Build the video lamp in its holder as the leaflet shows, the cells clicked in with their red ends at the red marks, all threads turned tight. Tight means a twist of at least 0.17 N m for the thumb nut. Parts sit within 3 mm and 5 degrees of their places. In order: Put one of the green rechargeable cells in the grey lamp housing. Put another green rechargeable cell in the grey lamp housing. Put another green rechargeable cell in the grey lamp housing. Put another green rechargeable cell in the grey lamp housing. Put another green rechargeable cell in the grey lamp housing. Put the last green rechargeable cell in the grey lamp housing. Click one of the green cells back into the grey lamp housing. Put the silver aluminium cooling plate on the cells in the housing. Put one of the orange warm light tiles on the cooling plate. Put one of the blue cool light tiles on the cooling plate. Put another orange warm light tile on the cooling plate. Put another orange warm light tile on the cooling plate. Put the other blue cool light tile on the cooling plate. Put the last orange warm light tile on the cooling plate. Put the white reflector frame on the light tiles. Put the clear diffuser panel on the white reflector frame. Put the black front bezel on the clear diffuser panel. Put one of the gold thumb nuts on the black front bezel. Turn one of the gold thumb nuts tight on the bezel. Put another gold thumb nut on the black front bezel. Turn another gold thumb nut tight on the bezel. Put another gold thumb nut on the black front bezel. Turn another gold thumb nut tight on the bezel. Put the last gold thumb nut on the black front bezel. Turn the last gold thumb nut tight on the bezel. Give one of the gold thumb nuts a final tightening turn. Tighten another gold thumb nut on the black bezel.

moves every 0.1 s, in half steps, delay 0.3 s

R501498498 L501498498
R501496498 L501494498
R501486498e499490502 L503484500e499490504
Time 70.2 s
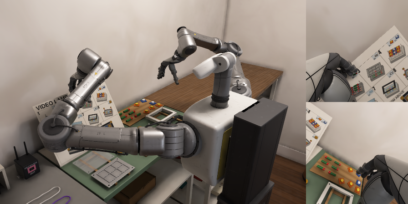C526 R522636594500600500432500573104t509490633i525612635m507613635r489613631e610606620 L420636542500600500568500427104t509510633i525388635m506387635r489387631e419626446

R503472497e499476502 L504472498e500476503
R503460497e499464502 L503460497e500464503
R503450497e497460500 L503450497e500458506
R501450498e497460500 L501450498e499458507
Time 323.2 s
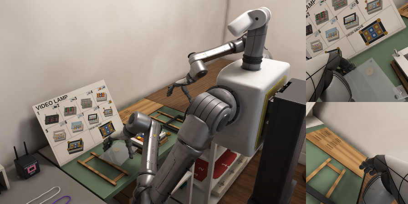C526 R541675614500600500423500563104t507476626i525627626m507626626r489627622e638591621 L463691513498600501589502455104t509512631i525383633m507384633r489384630e496682423

L561458551500512497500t498495501
L573478562500514497500t498495501
L579492564501516496500t498495501e513502568
L581500565501516496500t498494501e518502562
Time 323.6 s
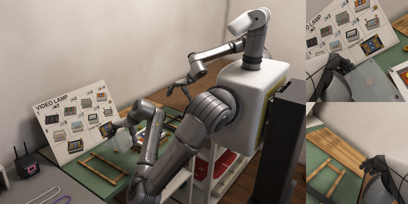C526 R541675614500600500423500563104t507476626i525627626m507626626r489627622e638591621 L471679520499600502587502450104t508513631i525383633m506384633r489384630e493681436

L576504562501514496500t498494501i500505501e522502558
L567516554501512496500t498494501e525506545
L552526544503510497500t498494501e523508525
L533526525503508497500t498495501e516508509
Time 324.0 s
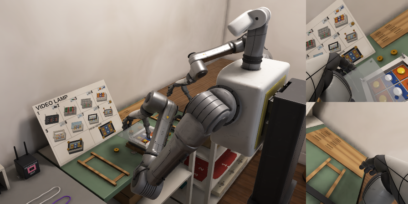C526 R541675614500600500423500563104t507476626i525627626m507626626r489627622e638591621 L488679535502600502581500441104t508513631i525383633m506384633r489384630e497682450

L515520510t498495501m500501501
L504510501t498495501
Lt498494501
Lt498494501
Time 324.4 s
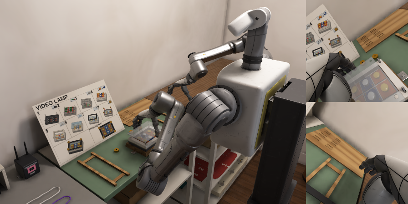C526 R541675614500600500423500563104t507476626i525627626m507626626r489627622e638592621 L496684542503600502577499437104t508513631i525384632m507384633r489384630e501684453

Lt498494501
L501498498t498495501
L500498503t498495501
L501500508t498495501
L501502517497500500500t498495501
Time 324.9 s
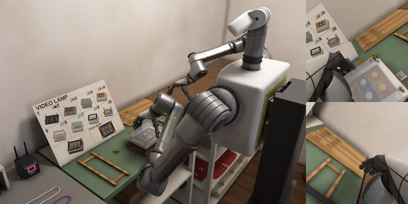C526 R541675614500600500423500563104t507476626i525627626m507626626r489627622e638591621 L496684542504600502577499437104t508513631i525383632m507384633r489384630e501684453

L500506521t498495501e482486521
L500508518499500502500t498495501e481486513
L498508509t498494501i499504502
L500504503t498494501
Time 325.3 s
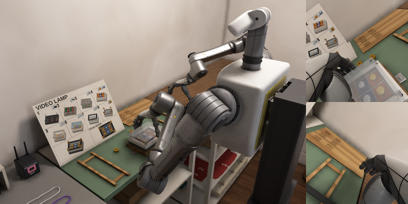C526 R541675614500600500423500563104t507476626i525627626m507626626r489627622e638592621 L496685546504600501577498437104t508513631i525384632m507384633r489384630e500682456

L501502498t498495501
L501504498t498495501
L500506497t498495501
L500506497t498495501
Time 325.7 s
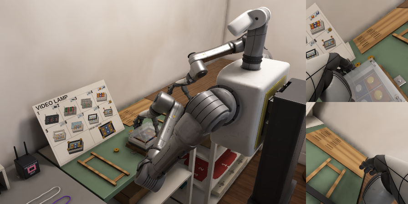C526 R541675614500600500423500563104t507476626i525627626m507626626r489627622e638591621 L496687547503600501577498437104t508513631i524383633m506384633r489384630e499682457

Lt498495501
L500500497t498495501
Lt498495501
Lt498495501
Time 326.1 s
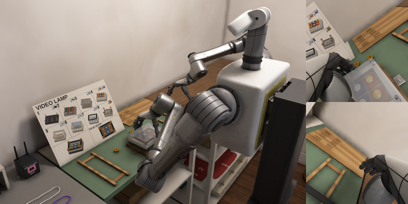C526 R541675614500600500423500563104t507476626i525627626m507626626r489627622e638591621 L496688547503600501577498437104t508513631i524383633m506384633r489384630e499682456

Lt498495501
Lt498495501
L501502496t498495501i500504501
L501508496t498495501
L500514497t498495501
L500516497t498495501
L501512498t498495501m500501500
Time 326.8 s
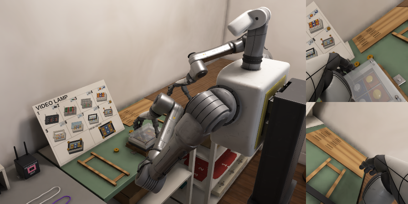C526 R541675614500600500423500563104t507476626i525627626m507626626r489627622e638591621 L496689547503600501577498437104t508513631i525383633m506384633r489384630e499682455

L501508498t498495501
Lt498494501
Lt498494501
Lt498494501
